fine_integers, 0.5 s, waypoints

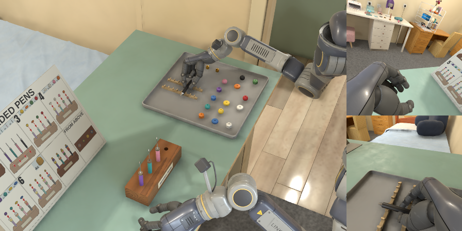R 493 -459 25, 21 53 -82, 93 -36 0, 0, tips 15 35 124, 16 56 126, 7 44 71, -10 40 63, -21 39 56. L 526 190 160, 73 -37 -57, -45 -89 0, 25, tips 15 -27 124, 21 -66 125, 4 -67 125, -12 -67 122, -27 -69 109. Base. Camera 393 808 1111, 9 -71 -70, -99 -12 0
49319,-45891,2533,-22318,-15389,-7051,13,1543,3507,12421,1611,5634,12584,670,4407,7114,-954,4038,6270,-2058,3913,5634,52624,19005,15993,25364,-6072,13238,2460,1506,-2700,12427,2093,-6637,12526,409,-6683,12522,-1241,-6696,12167,-2738,-6907,10919,0,0,0

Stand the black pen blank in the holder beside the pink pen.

49574,-42774,6345,-22043,-18011,-6659,0,1641,4986,11929,1889,4048,11993,672,4413,6566,-996,4085,5745,-2054,3980,5292,52623,18996,15991,25364,-6073,13239,2501,1513,-2679,12431,2089,-6698,12548,411,-6673,12485,-1244,-6715,12170,-2727,-6913,10916,-16,-14,0
